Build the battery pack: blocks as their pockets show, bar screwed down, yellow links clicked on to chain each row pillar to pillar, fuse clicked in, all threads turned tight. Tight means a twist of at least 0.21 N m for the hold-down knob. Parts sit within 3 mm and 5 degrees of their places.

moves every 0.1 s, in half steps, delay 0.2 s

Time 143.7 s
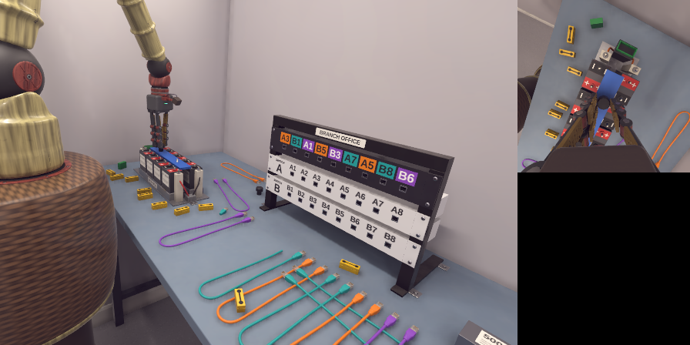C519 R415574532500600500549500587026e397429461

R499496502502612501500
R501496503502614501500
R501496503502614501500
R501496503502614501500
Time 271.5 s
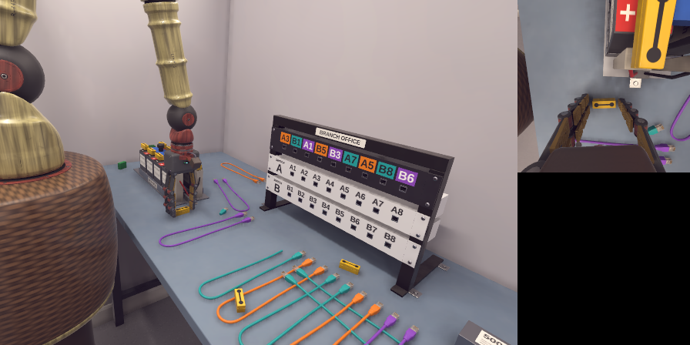C519 R452605459500600500572500569061e428436439

hold
R499496497
hold
hold
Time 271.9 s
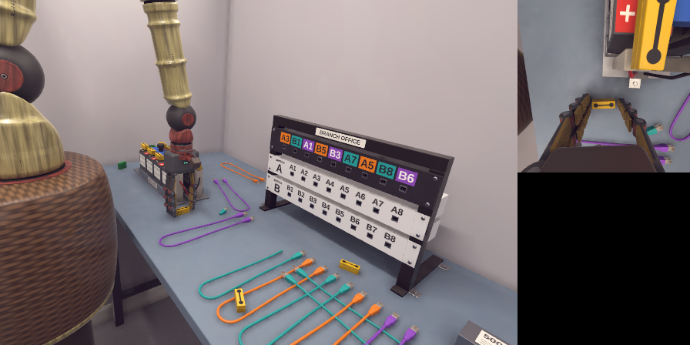C519 R452605460500600500572500569054e428436439

R499498497
hold
R499496497
R499486497500502500500
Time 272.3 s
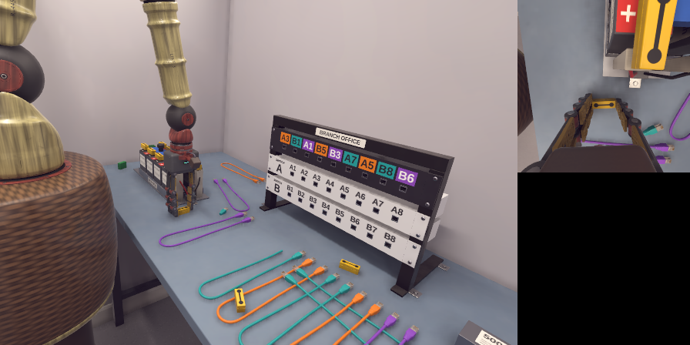C519 R452605460500600500572500569046e428435439

R498474499500504500500
R500454500500512500500
R499438502500522500500
R498432503500530500500
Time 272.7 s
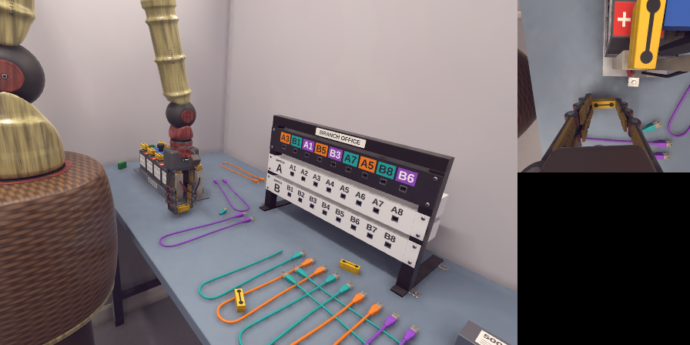C519 R451602460500600500574500568046e426434438

R498436508499536502500
R497442514499540502500
R498444520502540501500
R496448523502540501500
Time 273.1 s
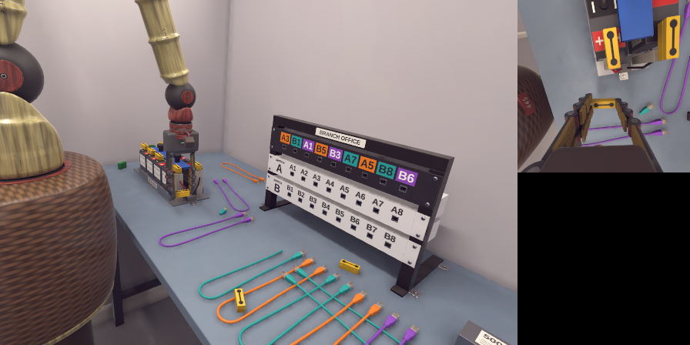C519 R451589461500600500587500550046e419425433

R494450527500540500500
R494454531499540502500
R494456536500540500500
R494460540502540501500
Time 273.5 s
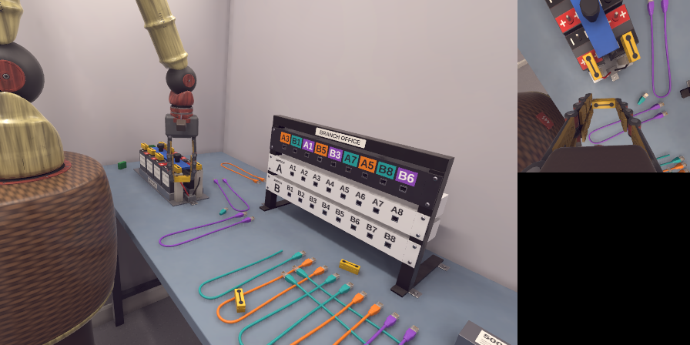C519 R450579466501600500597499523046e412420429

R494464544502540501500
R492470548502540501500
R492476551500540500500
R492480551502540501500
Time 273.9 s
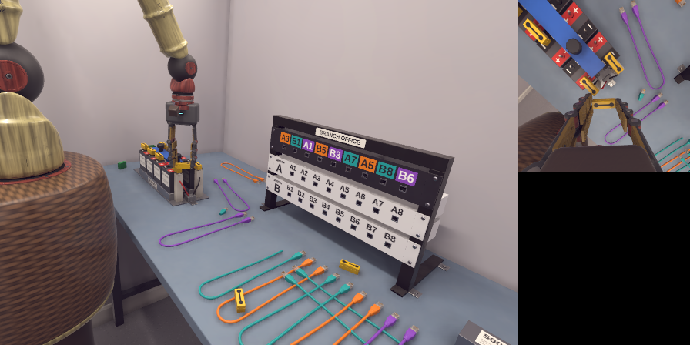C519 R449572475500600500600500494046e408417429

R492482551502540501500
R492484551502540501500
R492486552502540501500
R492490552502540501500
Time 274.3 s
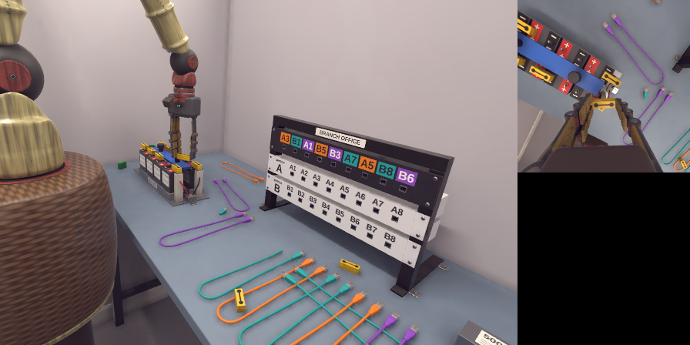C519 R448568486501600500594499466046e407417433

R492490552502540501500
R492490552500540500500
R492494552500540500500
R493510549502534501500
